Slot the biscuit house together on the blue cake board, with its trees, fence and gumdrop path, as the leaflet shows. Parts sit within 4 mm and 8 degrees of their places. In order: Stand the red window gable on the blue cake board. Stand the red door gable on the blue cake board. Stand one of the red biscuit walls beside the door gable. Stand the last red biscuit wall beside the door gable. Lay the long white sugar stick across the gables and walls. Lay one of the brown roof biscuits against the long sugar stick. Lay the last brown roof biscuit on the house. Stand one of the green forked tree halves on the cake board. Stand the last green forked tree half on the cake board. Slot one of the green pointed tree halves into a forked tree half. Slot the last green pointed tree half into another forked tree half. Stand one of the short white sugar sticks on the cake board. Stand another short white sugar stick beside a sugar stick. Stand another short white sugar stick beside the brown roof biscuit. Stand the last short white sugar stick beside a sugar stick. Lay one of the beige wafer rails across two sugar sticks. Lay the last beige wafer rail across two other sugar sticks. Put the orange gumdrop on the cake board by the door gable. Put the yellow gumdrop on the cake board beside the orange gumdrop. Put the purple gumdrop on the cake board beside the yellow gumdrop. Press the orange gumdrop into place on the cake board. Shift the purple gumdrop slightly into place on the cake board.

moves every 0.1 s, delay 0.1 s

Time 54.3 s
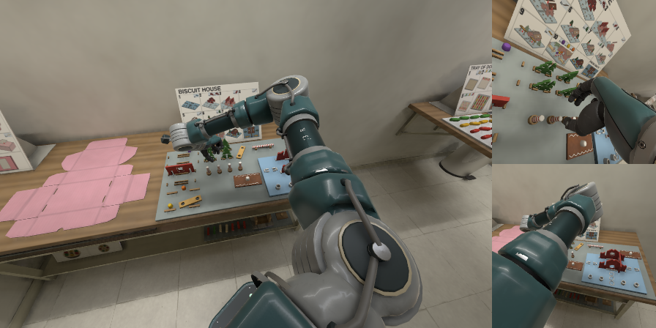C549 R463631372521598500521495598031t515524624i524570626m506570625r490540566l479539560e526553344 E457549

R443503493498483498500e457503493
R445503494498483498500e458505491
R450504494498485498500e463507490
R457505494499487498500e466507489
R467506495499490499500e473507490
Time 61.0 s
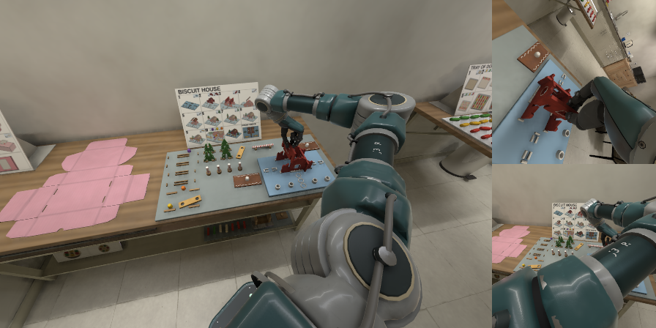C549 R547619379507596475599496514003t515535625i524552626m507554626r490541559l479541553e576555330 E457549

R500505499
R500507499
R500508498e496498501
R500510498
R500511499
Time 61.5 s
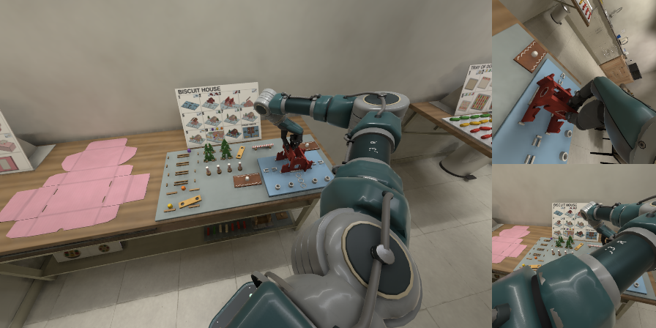C549 R547622379509596475599494510003t515535625i524552626m507554626r490541559l479541553e574555331 E457549

R500513499
R500511499
R500506498
R500502498
hold
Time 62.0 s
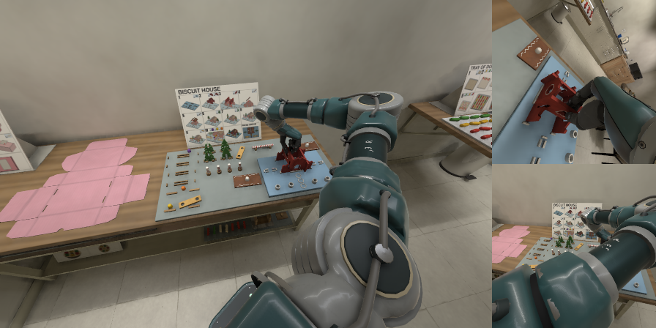C549 R547628379509596475599494510003t515535625i524552626m507554626r490541559l479541553e573556332 E457549

hold
hold
Rt503508498m499497498
R499501499
R499503499
R500504498
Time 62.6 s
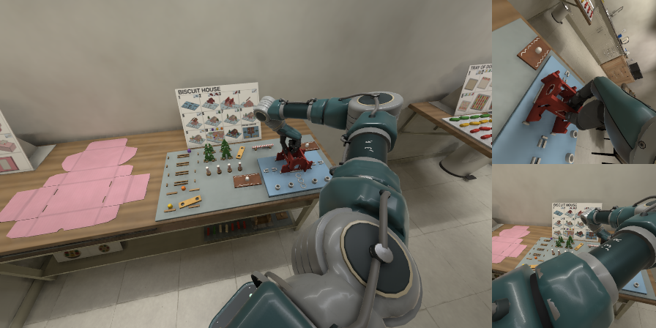C549 R547629379509596475599494510003t515535625i524552626m506554625r490541559l479541553e573556332 E457549

R500505498
R500505498
R500506499
R500505499
R500505498
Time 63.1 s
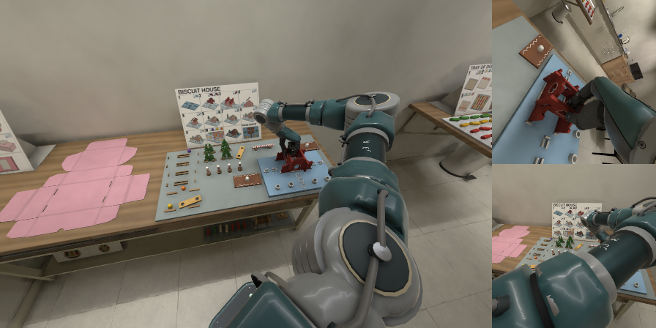C549 R547632379509596475599494511003t515535625i524552626m506554625r490541559l479541553e572556333 E457549

R500505498501500500500
R500506498
R500498498500500500500m500499500
hold
hold
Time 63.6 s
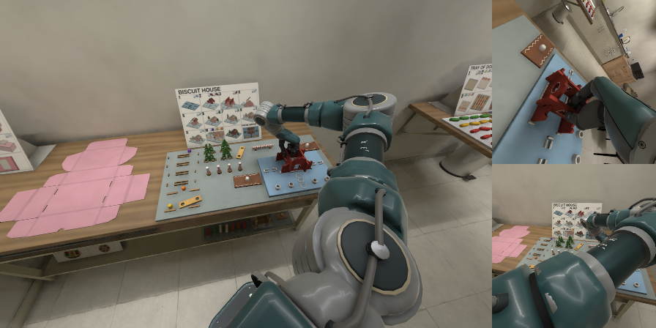C549 R547633379509597475599494511003t516535625i524552626m506554625r490541559l479541553e572557333 E457549

hold
hold
hold
R501497497503499500500
R501494496505499501500
R501494496505499501500t501508498m500498499
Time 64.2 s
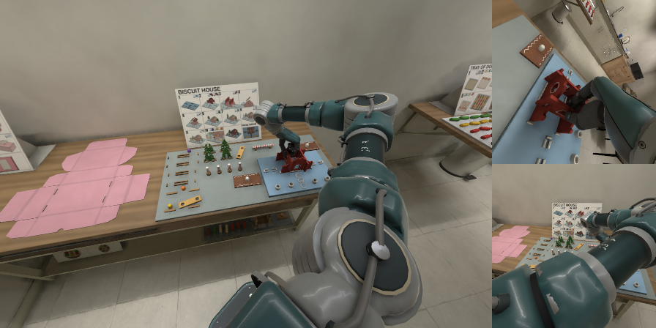C549 R548632379509597477599494511004t516535625i524552626m506554626r490541559l479541553e574557331 E457549

hold
hold
R499500499
hold
R500500498
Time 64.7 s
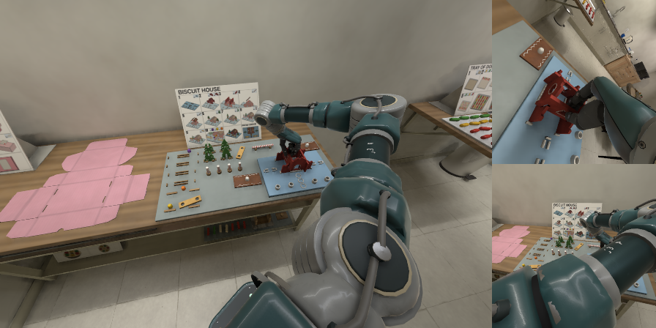C549 R547631379508598480599494511003t516535625i524552626m506554626r490541559l479541553e575556331 E457549

R499501499500499499500
R499503499500499498500
R499504499
R500505499
R500506499
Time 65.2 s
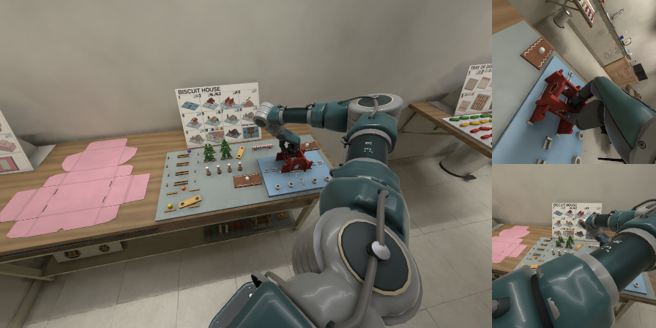C549 R547633379510598480599492512003t516535625i524552626m506554626r490541559l479541553e574557332 E457549

R500499499
hold
hold
hold
hold
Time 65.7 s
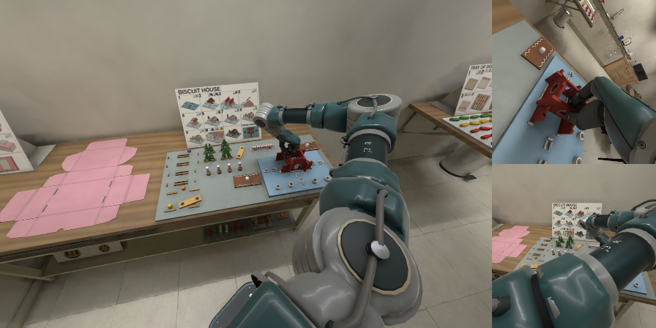C549 R547633379510598480599492512003t515535625i524552626m506554626r490541559l479541553e574557332 E457549

hold
R500496499497500500500
R500495500495501500500
R499495500
hold
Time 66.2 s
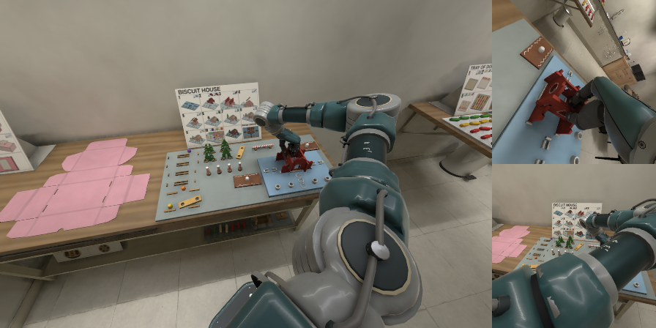C549 R547632379510597476599493512003t515535625i524552626m506554626r490541559l479541553e572557333 E457549

hold
hold
hold
R501500499
R501501500499501500500
R501503500
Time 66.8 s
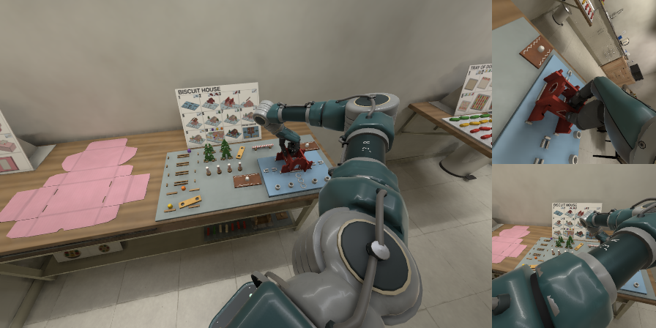C549 R547632379510597476599493512003t515535625i524552626m506554626r490541559l479541553e572557332 E457549

R500505499
R501505498
R501505498
R500505499
R500506499
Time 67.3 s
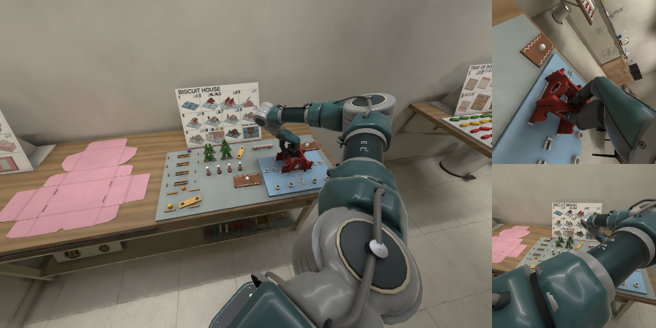C549 R548635379510596475599493511003t515535625i524552626m506554626r490541559l479541553e571557333 E457549

R500505499
R500505498
R500505498
R500506498
R500505499
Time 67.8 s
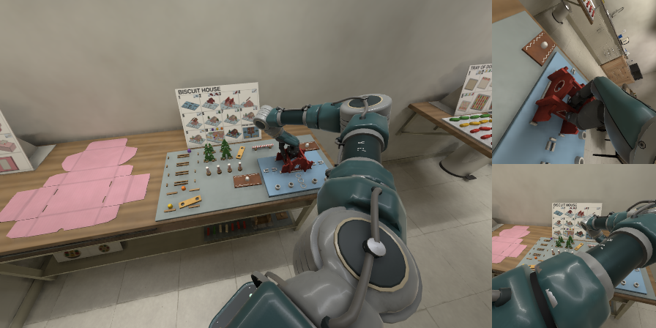C549 R548638379510596475599493511003t515535625i524552626m506554626r490541559l479541553e570558334 E457549

R500505499
R500504499
hold
R500500498
hold
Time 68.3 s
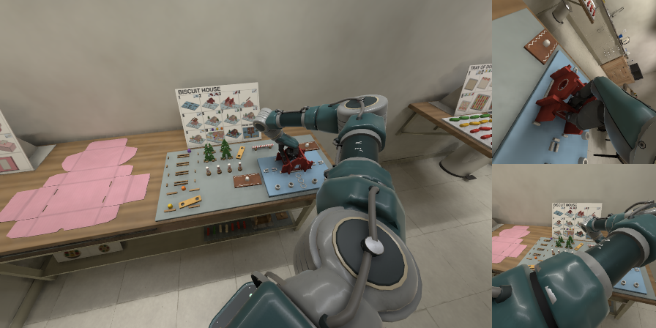C549 R548640379510596475599493511003t515535625i524552626m506554626r490541559l479541553e570559334 E457549

hold
R500499499t501505499i499496499
Rt500501500i500499500m500499500
R500498498t500499500i500501500m500501500
Rt500499500i500504501m500502500
Rt500498500i500505501m500503500
R500499499t500498500i500502500m500503500
Rt500494500i499507499m500507500r500500502l500500501
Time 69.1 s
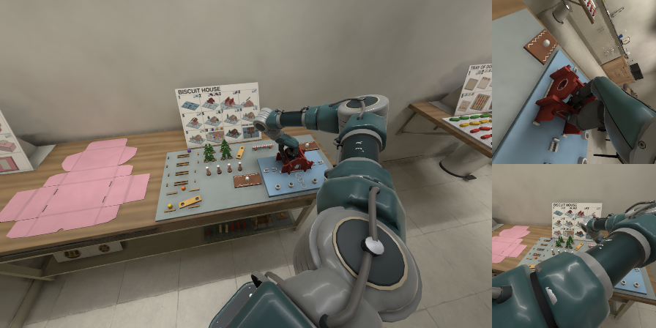C549 R548640379510596475599493511009t515532625i524556627m506557626r490541559l479541553e570559334 E457549

Ri500510500m500507500l500498503
Rt501498499i500511500
Ri500504499r500500502l500500502
Rl500500502
R500495498t500498500i500502499m500503500r500500502
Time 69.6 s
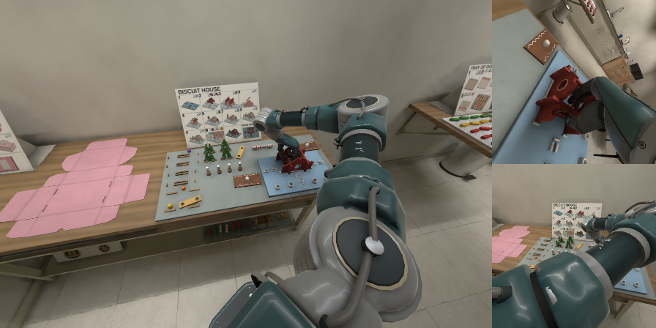C549 R548640379510596475599493511021t515529624i523565625m506564626r490541562l478540556e570559334 E457549

R500488498t500492500i500508500m500508500r500500502
R500479498t500493500r500500502l501500502
R499472499r500500502
R497470501501496501500r500500502
R495472505501490502500l500500501
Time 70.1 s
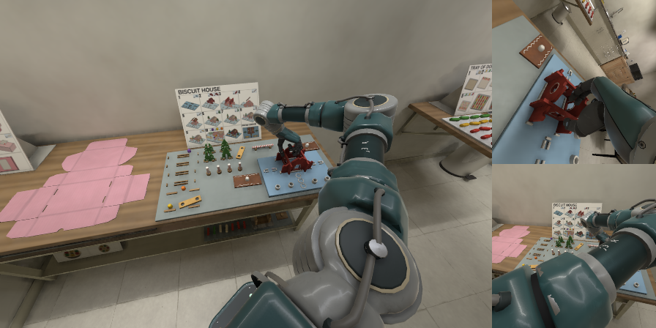C549 R547630380509596475599494513035t515522624i523572626m506572626r490541565l479539559e573557332 E457549

R492478508501485503500r500499501
R490486511501482503500
R489493513501480503500r500499501
R489497513502479503500
R489499513502480503500
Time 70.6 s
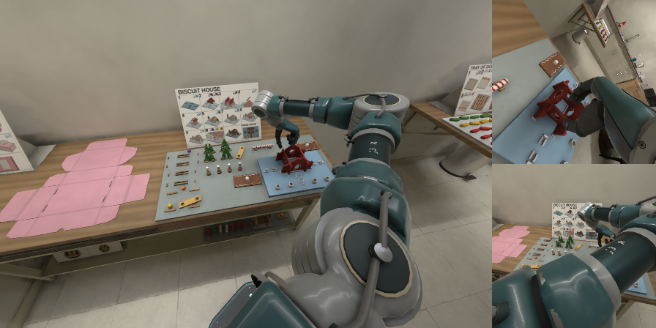C549 R543623385511597479592498539036t515522624i523572626m506572626r490540566l478539560e575556331 E457549

R489500512502480503500
R489501512502480504500e503498497
R489502512502480504500e505498496
R490503512502480504500e505500496
R490504513502480503500e505502496
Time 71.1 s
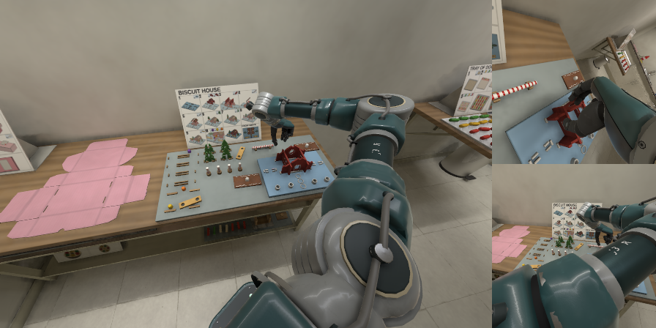C549 R537625393511598486571502571036t515522624i523572626m506572626r490540566l479539560e577556330 E457549

R490503513502480504500e505502495
R489504513502479504500e505501496
R489505512502479504500e505501496
R490505512503480503500e504501497
R490506512502480504500
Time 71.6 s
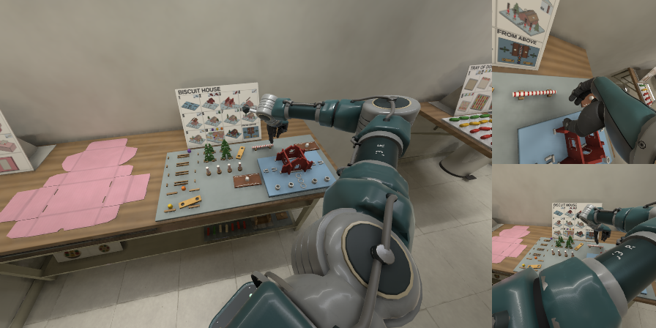C549 R531627400509599492541504591036t515522624i523572626m506572626r490540566l479539560e579556328 E457549

R490507513502480504500
R490508513502480504500
R490510513503480504500
R489511512502480504500
R490514512502480503500
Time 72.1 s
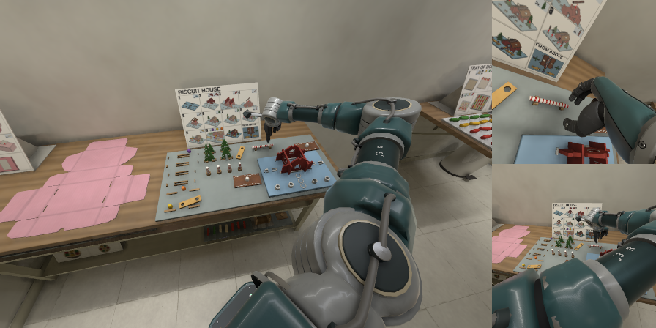C549 R526632407504600497511503599036t515522624i523572626m506572626r490540566l479539560e580557328 E457549

R490517512502482503500
R492521510502484503500
R494523507502488503500
R496523504501492502500
R498517501
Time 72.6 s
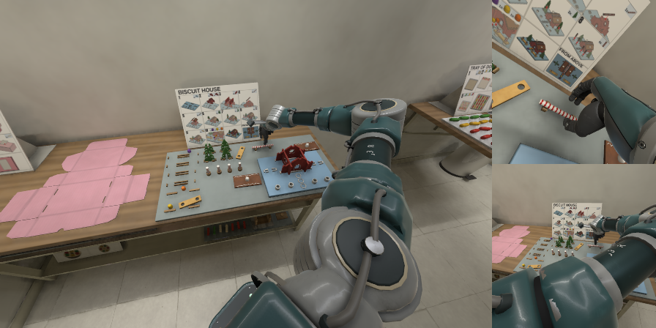C549 R522643412500600499482501598036t515522624i523572626m506572626r490540566l479539560e576559330 E457549

R499508499
hold
hold
hold
R500504498t500503500i500497500m500496500
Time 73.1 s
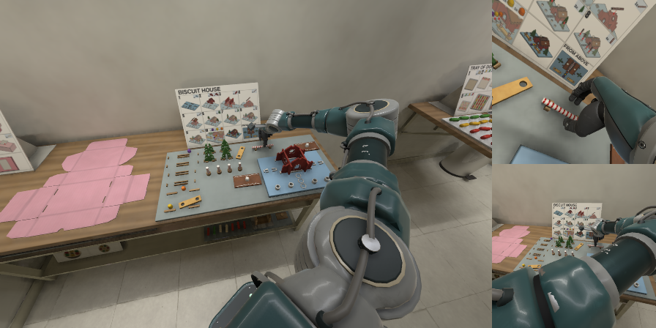C549 R522646413499600499482501598036t515522624i523572626m506572626r490540566l479539560e575560331 E457549

R500509498t500505500i500495500m500494500e495500503
R500513498i500495500m500494500e492501505
R500512498t500504500i500495500m500494499
R500510498t500504500i500495500m500494499
R500506498t500504500i500495500m500494500
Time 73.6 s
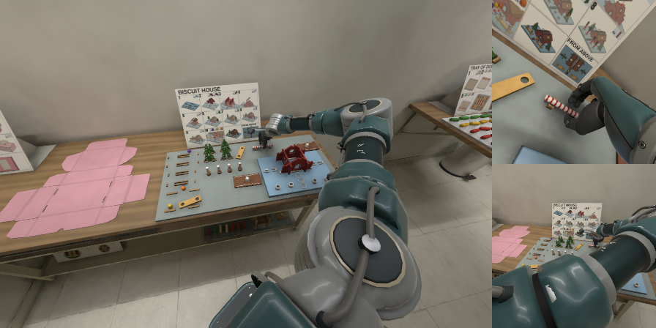C549 R522651412499600499482501598022t515527624i523565626m506563625r490540566l479539560e572560332 E457549

Rt500504500i500494500m500495500
Rt500504500i500494500m500495500
Rt500504500i500494500m500495500
Rt499504500i500494500m500495500
Rt499502500i500494500m500500499
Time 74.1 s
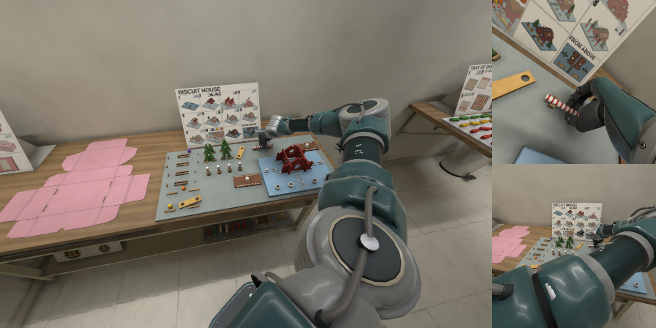C549 R522652412499600499482501598010t515532624i524558626m506557626r490540566l479539560e572560333 E457549

Ri500498499m500498499
Rt501506498i499497498m500496498r500500499l500500499
Rt501508498i499497498r500500497l501500497
Ri499496499m500495499
R500496498r500500497
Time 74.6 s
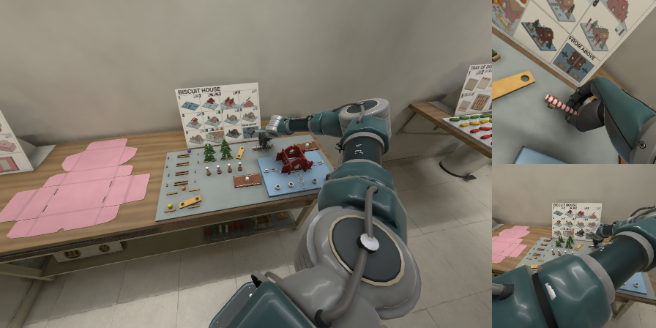C549 R522652412499600499482501598008t515533624i524556626m507556626r490540564l479539557e572560333 E457549

R500489498r500500497l500500498
R500479498l500500498
R500470498m499496498r500500497l500500498
R502462496500503500500
R507457492500508500500r500501498l500501498
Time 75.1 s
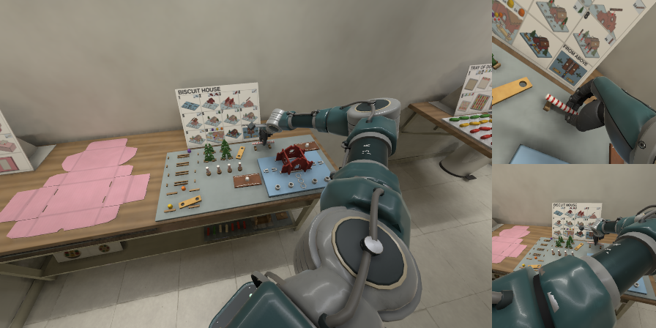C549 R522641412500600499483501599008t515533625i524556626m506556626r491540560l479539555e577558330 E457549

R510459488500513500500
R513467485500517500500
R514476485500519500500r499501499l500501499
R514483485500520500500
R514488485499520500500
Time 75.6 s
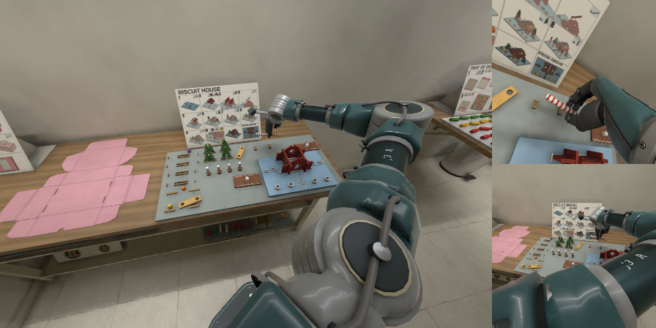C549 R529626407499600500511500599008t515533625i524556626m506555626r490541558l478541553e584557324 E457549

R514491484499520500500
R515493485500520500500
R514495484500519500500
R514496484499519499500
R515497485499519499500
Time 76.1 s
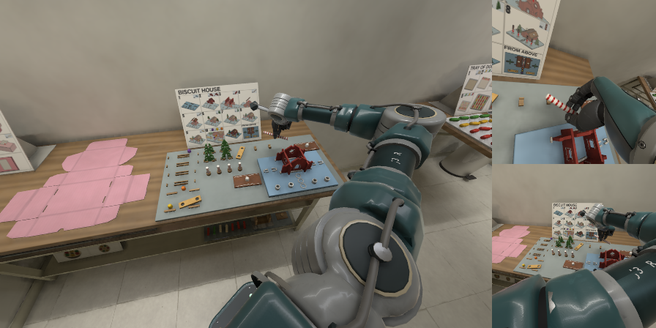C549 R536623399499600500544500590008t515533625i524556626m506555626r490541558l478541553e587557322 E457549

R514498485500520500500
R515500485500520500500
R514500484500519500500
R514500485499519500500
R514499485499519500500
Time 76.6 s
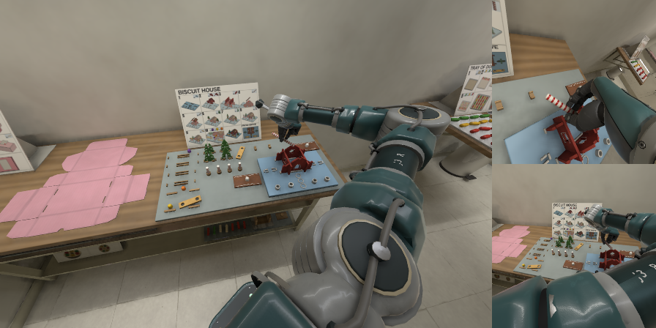C549 R543623393499600500571500570008t515533625i524556626m506555626r490541558l478541553e588557321 E457549

R515499485500520500500
R515499484500520500500
R515499484500520500500
R514500485499519499500
R513501486499518499500
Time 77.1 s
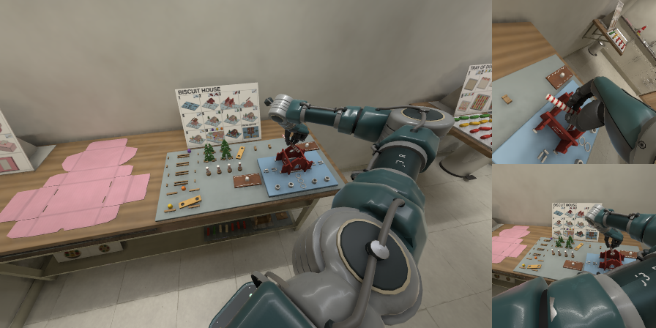C549 R550623386499600500589500545008t515533625i524556626m506555626r490541558l478541553e589557320 E457549

R512501487500516500500
R511501488500515500500
R509503490500511500500
R505505494500508500500
R503505496500505500500
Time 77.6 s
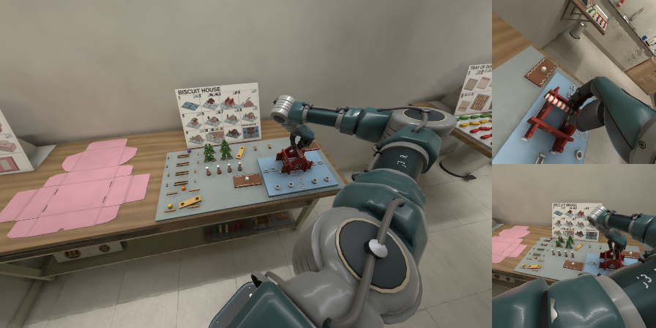C549 R556624381500600500598500521008t515533625i524556626m506555626r490541558l478541553e590557319 E457549

hold
hold
hold
R501500498499499500500
R502501499497497500500
R502503499497497499500
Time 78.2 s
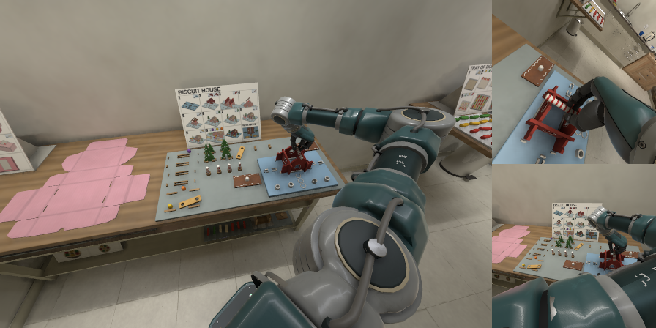C549 R557625381500600499598500519008t515533625i524556626m506555626r490541558l478541553e589558319 E457549

R501504499
R500505499500499500500
R500505499
R500505498
R500506498
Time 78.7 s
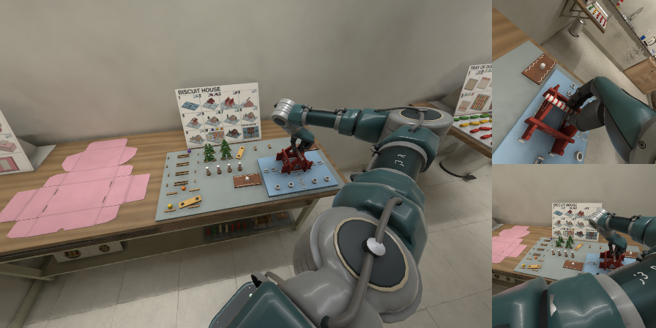C549 R557628381500600497598500522008t515533625i524556626m506555626r490541558l478541553e589558320 E457549

hold
R500502499
hold
Rt500508498m500498499r500501500
hold
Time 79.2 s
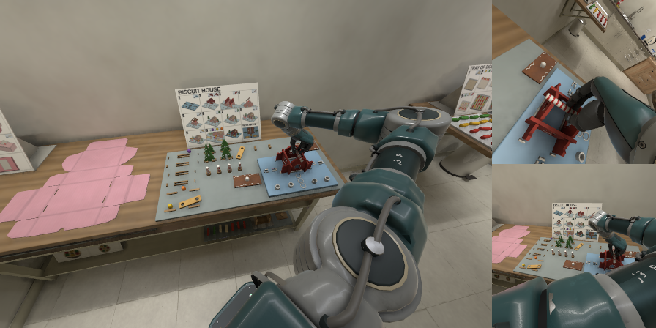C549 R557629381500600497598500522008t515533625i524556626m506555626r490541558l478541553e589558320 E457549

Rt500506498i500497499
R500499498t500502500i500499500m500499500r500499500
R500498498t500499500i500501500m499500500
Rt500499500m500501500
Rt500498500i500502500m500502500
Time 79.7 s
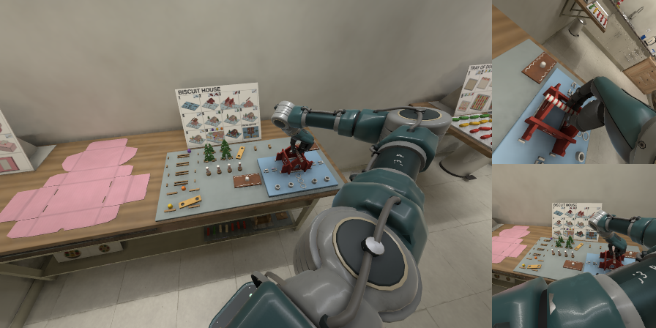C549 R557629381500600497598500522010t515531625i524557626m506556626r490541558l478541552e589558320 E457549

Rt500498500i500503500m500503500
Rt500495500i500507500m500507500r500500501l500500501
Rt500494500i500509500m500509500r500500502l500500503
Rt500497499m500507499
Rr500499505l501498505
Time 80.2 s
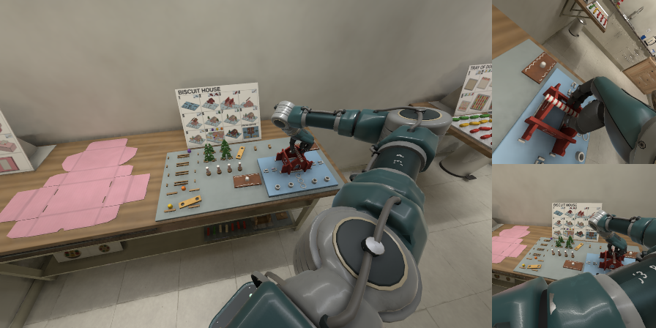C549 R557629381500600497598500522025t515525625i524566626m506566626r490541560l478541555e589558320 E457549

Rt500501500l501498503
R500497499t500499500i500502499m500503500r500500504l501499503
R500491499t500493500i500507499m500508500r500500502l500500502
R500483498r500500502
R500476498
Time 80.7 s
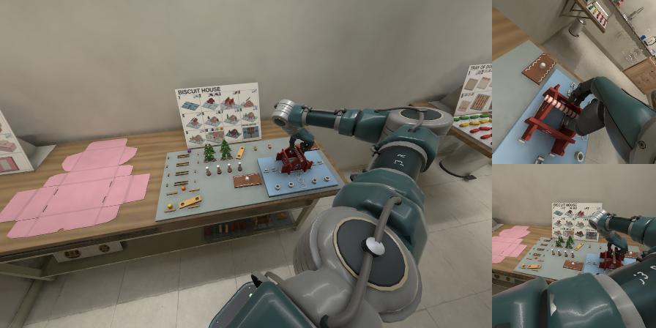C549 R557626381500600497598500522037t515521624i524572625m506573625r490540565l479539559e589557319 E457549

R502476502500499500500
R510484513500497500500
R519495525500495500500
R527508534501494500500
R529516538502492500500
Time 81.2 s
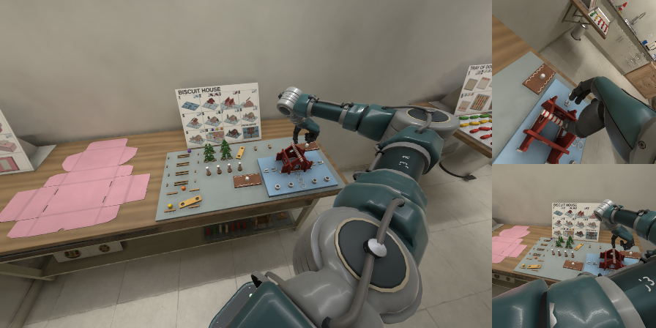C549 R562620388500600497597501526040t515519624i524574625m506574625r490540566l478539560e590557319 E457549

R530521540502492500500
R530523539502492500500
R529525537502492500500
R525527533502493500500
R520528526502494499500
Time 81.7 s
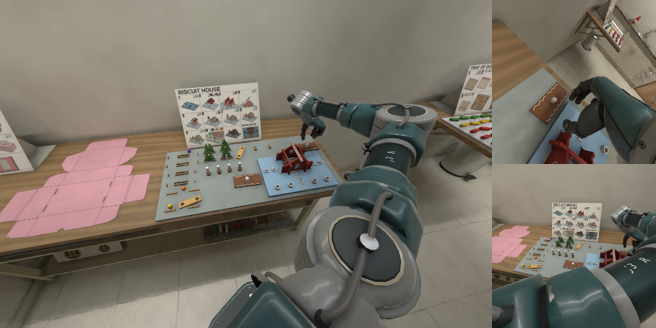C549 R577633410499600498592501540040t515519624i524574625m506574625r490540566l478539560e583559325 E457549

R514527519502496499500
R508524510502497500500
R503518504e488504509
R501510499
hold
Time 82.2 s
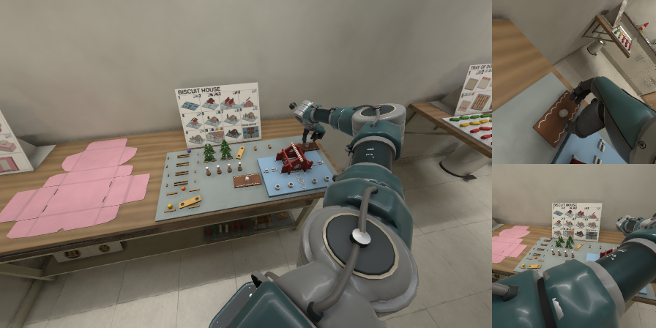C549 R582644415500600499590501544040t515519624i524574625m506574625r490540566l478539560e578561329 E457549

hold
hold
R500504498t500504500i500497500m500497500
R501510497t500505500i500496500m500495500
R500514497t500505500
R500513498t500504500i500496500m500495500
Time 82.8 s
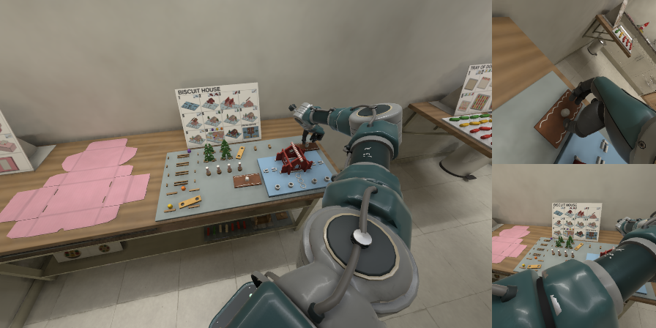C549 R582647415500600500590501544035t515522624i524572625m506572625r490540566l478539560e577561330 E457549

R500510498t500504500i500496500m500496500
R500506498501500500500m500496500
Rt500504500i500496500m500496500
Rt500504500i500496500m500496500
Rt500504500m500496500
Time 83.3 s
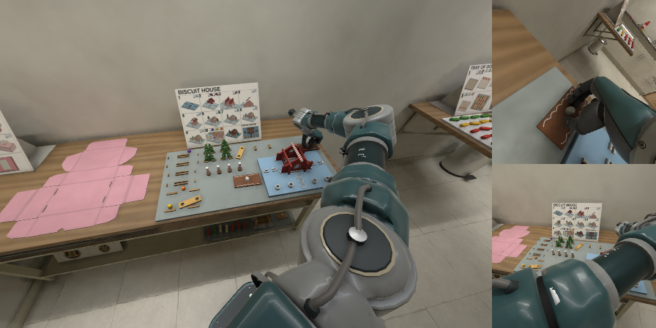C549 R582652415499600500590500543024t515527624i524566625m506565625r490540566l478539560e575563330 E457549

Rt500504500i500496500m500495500
Rt500504500i500496500m500495500
Rt500504500i500496500m500495500
Rt499502500i500496500m500495500
Rt499499500i500496500m500501500
